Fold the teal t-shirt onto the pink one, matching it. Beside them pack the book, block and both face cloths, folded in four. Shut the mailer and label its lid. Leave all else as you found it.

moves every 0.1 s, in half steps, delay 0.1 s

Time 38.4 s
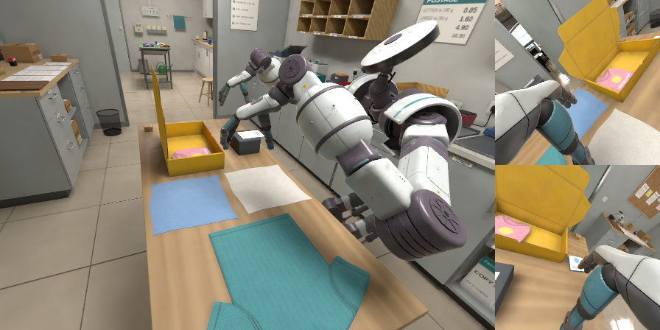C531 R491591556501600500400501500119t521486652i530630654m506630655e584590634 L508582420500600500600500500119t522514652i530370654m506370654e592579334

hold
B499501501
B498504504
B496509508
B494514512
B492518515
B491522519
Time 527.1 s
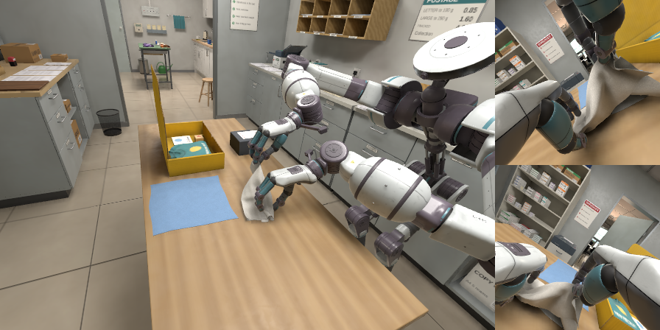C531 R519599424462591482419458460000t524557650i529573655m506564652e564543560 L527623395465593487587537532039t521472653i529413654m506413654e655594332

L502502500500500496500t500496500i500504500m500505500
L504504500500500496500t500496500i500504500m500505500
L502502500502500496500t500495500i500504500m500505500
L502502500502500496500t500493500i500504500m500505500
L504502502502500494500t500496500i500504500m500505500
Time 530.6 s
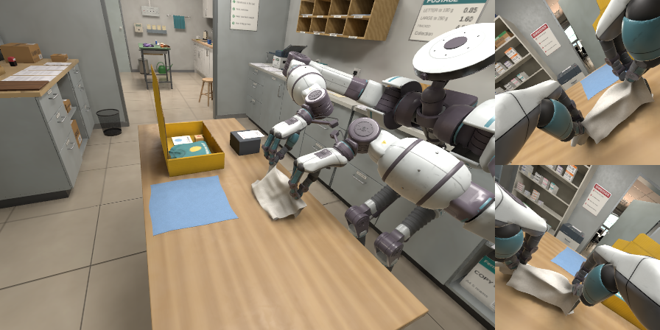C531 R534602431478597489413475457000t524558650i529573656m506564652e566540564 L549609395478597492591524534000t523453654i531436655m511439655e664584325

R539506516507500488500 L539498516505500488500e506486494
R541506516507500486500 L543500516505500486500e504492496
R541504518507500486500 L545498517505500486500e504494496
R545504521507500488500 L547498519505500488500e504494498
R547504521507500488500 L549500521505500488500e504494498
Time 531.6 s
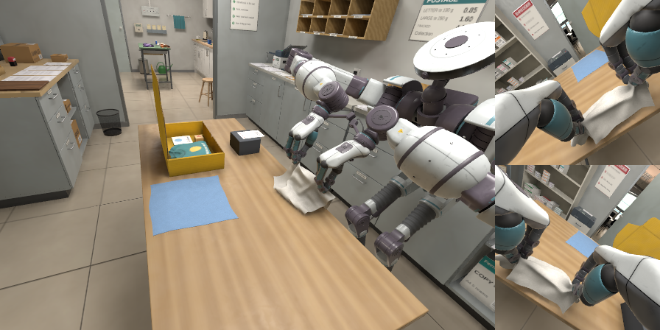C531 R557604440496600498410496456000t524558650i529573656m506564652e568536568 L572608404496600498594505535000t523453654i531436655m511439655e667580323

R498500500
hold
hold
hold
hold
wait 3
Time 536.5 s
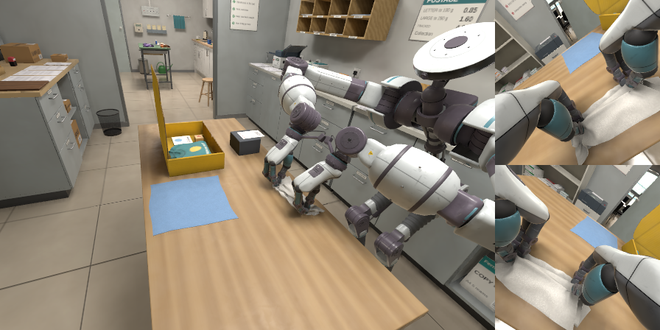C531 R540625433510599504411511456000t526557650i532573656m506564652e563545557 L558625398510599504593490534000t522452654i531436655m506439654e661587327

Rt496484504i499500499m500509503 L500500500t499501500i499497499m499493500
Ri499501500m500504501 L500500500500498502500t499501500i499499499m499496500
Rt499493500i500505500m500505500 Lt500504500i500495499m500494500
R500498500500500502500t500500499i500501500m500500499 Lt500502500i500498500m500499500
Rt501499500i500504500m500503500 L500498500t500504500i500496500m500497500
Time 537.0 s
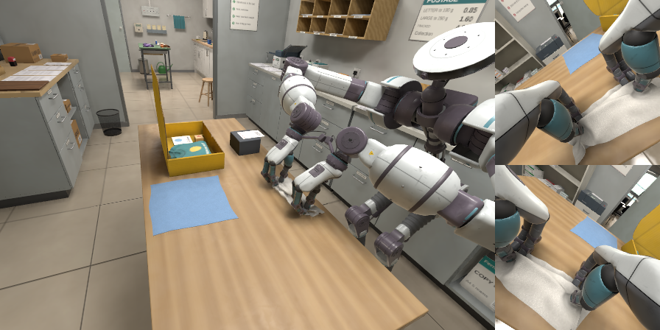C531 R540625433509600504411510456012t521541654i530573655m506574655e563545557 L558625398508600503593491535002t521453653i530431654m506430654e662588327

R500498500500500502500i500502500m500501500 L500498500498500500500i500499500
R502496500500500504500t500496500i500505500m500505500 L502494500498500504500t500505500i500495500m500495500
R504490502498502506500t500499500i500501500m500501500 L504490500498500506500t500502500i500499500m500499500
R506482504498502508500t500496500i500504500m500504500 L504482500498500506500t500504500i500496500m500496500e506488494
R506478504498500508500t500499500i500501500m500501500 L506478500498500508500t500502500i500499500m500498500
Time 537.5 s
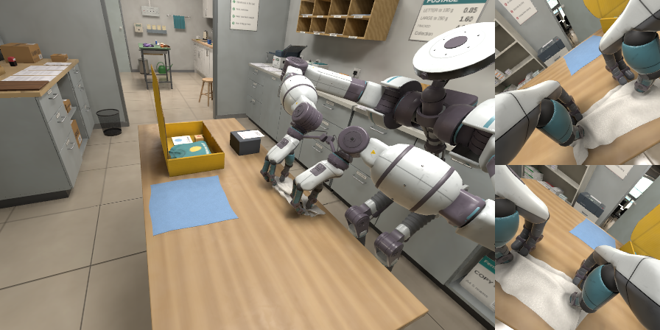C531 R540624433506600503410507456019t521538653i530578655m506578654e563545558 L558624398506600502594494535012t521458653i530426654m506426654e662587326

R506476504498500508500t500496500i500504500m500504500 L506476500496500508500t500505500i500495500m500495500
R508478506496500508500t500499500i500501500m500501500 L508476500496500508500t500502500i500498500m500499500
R510478509493500514500t500496500i500504500m500504500 L512476503495500514500t501504500i500496500m500496500
R515480511491500520500t500499500i500501500m500501500 L516478503493500520500t501501500i500498500m500498500
R521480513489500521500t500496500i500504500m500504500e509500525 L522480505491500522500t500505500i500495500m500495500
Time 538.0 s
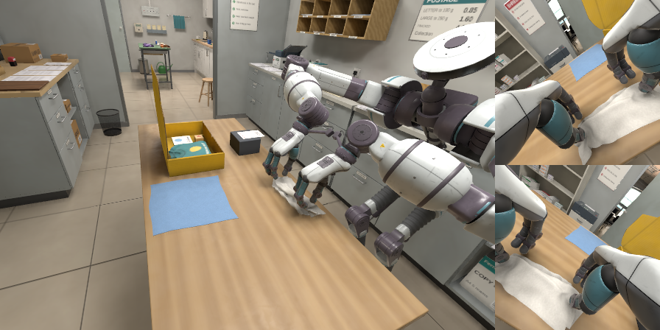C531 R541618435497600498410497456026t521535653i530581655m506581654e564543562 L560618398497600499594504534021t521463653i530422654m506422654e665585324

R525480517489500523500t500499500i500501500m500501500e510496527 L524480505491500524500t500502500i500498500m500499500
R531480520489500523500t500496500i500504500m500504500 L528478506491500524500t500504500i500496500m500496500
R535480522491500522500t500499500i500501500m500501500 L532482506491500524500t500502500i500499500m500499500
R535476524491500522500t501496500i500504500m500504500 L534476506491500524500t500505500i500496500m500495500e531496486
R537482522491500522500t501493500i500506500m500506500 L534480508493500522500t500507500i500493500m500493500
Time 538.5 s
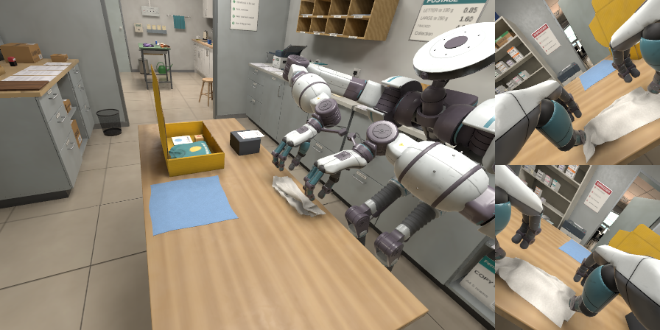C531 R548611439476596488414473458034t521531653i530586655m506586654e567544570 L566611399475596490590527533031t521467653i530416654m506416654e672586321

R523490515493500514500t500490500i500509500m500509500 L522488505495500514500t500510500i500490500m500490500
R508498504t500489500i500510500m500510500 Lt500511500i500489500m500490500
Lt500509500i500491500m500491500
Ri500504500m500504500
hold
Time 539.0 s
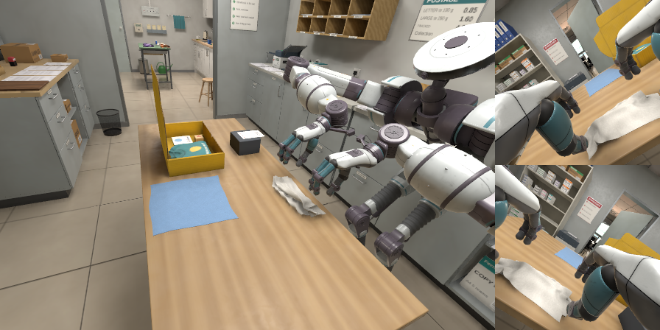C531 R553608442466592483417462459057t521520653i530597655m506597654e568546574 L570608400464592487587538532055t521479653i530404654m506404654e676586320

hold
hold
R500498502
hold
hold
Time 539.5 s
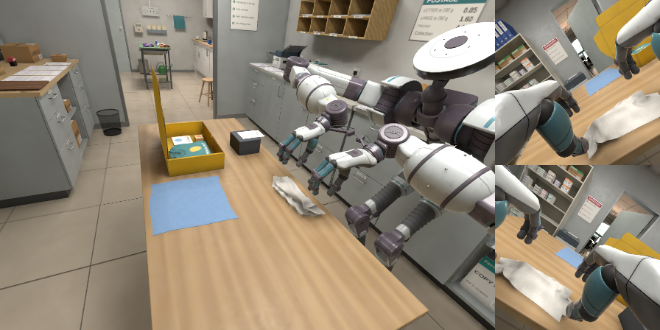C531 R552608442466593483417462459061t521517653i530599655m506599654e568546574 L570608400465593487587538532062t521483653i530401654m505401654e676586320

hold
R492508496503510490500t500501500i500499500m500499500 L508512496t500499500i500501500m500502500
R486516493505520480500t500502500i500498500m500498500e488484461 L516524495500498502500t500498500
R484518491507524474500t500504500m500499500 L520530493t501496500m500501500
R484516493507524476500t500509499i500496500m500498500 L518528493t501491499i500505500m500501500
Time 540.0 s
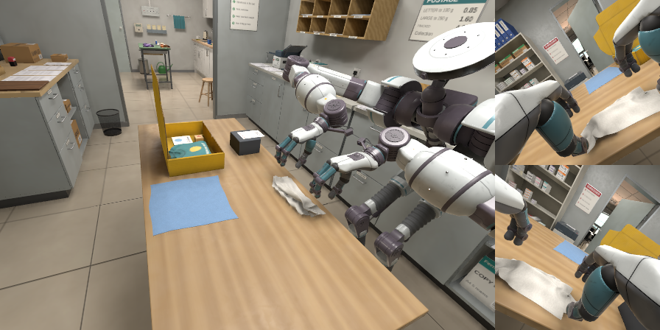C531 R551611442474596488410472467059t521519653i530598655m506598654e567544570 L573612400464592487586538532059t521481653i530401654m506402654e678587319

R486516495507524476500t500501500i500499500m500499500 L518526497498500502500t500499500i500503500m500503500
R486516497507524476500t500506499i500495499m500497499 L516524499498498502500t500496500i500504500
R488516497507524476500t500498500i500499500m500499500 L512524499500498502500t501488498i500508499m500506499e512508499
R490518497507522478500t500501500i500499500 L510524499500500502500t500501500i500500501m501500500e514508499
R494518500505518486500t500497500m500499500 L508522500i500498500m500500501e508508502
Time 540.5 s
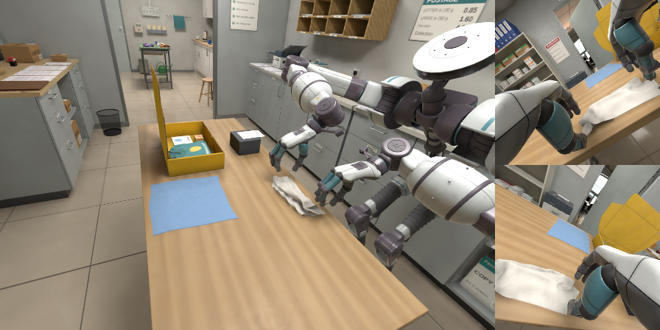C531 R548615441493600497401493485049t522525653i530593654m506595654e564543560 L577618399463592486586540533046t522473653i530408654m506406654e683591318

R498518502502516496500t500499500m500499500 L508522502t499507501i500498500e506506500
R500518502500514500500m500498500 L506522502m500501500e504506502
R498518502500514500500i500499500 L506518502e504510502
R498518502500514500500t500502500m500500501 L504518500500500498500
R498520502502512500500t500506500i500496500m500499500 L502516500
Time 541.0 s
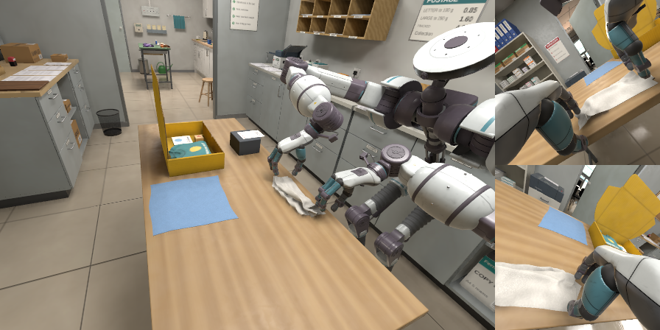C531 R548620441499600500400499502050t521523653i530593654m506594654e562545555 L579624399462592486585540533050t521477653i530407654m506406655e685593318

R500518500502508500500t500500501i500500501 L500514500500500498500
R500516498t500498500i500501500 L500514500502500496500
R500514500e498500500 L502514498
R500514500 L502512500502500496500t500499500m500501500
R500512500 L500510500
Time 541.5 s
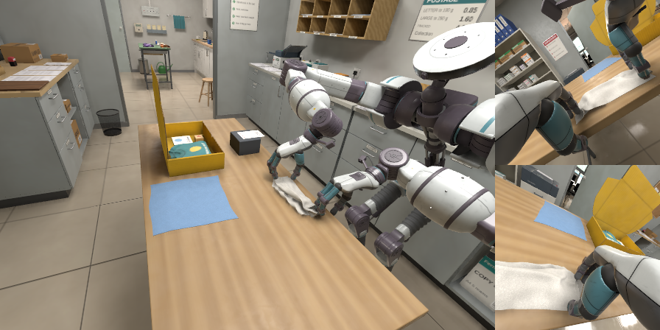C531 R548625442499600500400499507049t521523653i530593654m506593654e561547552 L579628399465593487586538533050t521477653i530407654m506407655e686595318

R500512500 L498510500500500496500
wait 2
Li500501500
R500504500
Rt500498500i500503500m500502500 L500502498i500501501
R498502500500498500500t500497500m500503500
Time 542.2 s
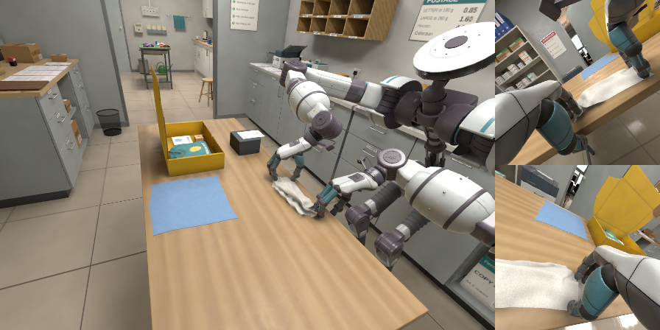C531 R548627441499600500400499507050t521523653i530593654m506593654e561548552 L579630399467593487587536533049t521477653i530407654m506407654e685595319

R494502500500496500500m500502500 L502502496
R492502500500496500500t500496500i500506500m500503500 L500502494
R492502498500496498500t500498500i500504500m500501500 L500502494
R492502498500496498500t500496500i500507500m500504500 L502502494502500498500i500502499
R492502498500494500500t500498500i500504501m500502500 L502502494
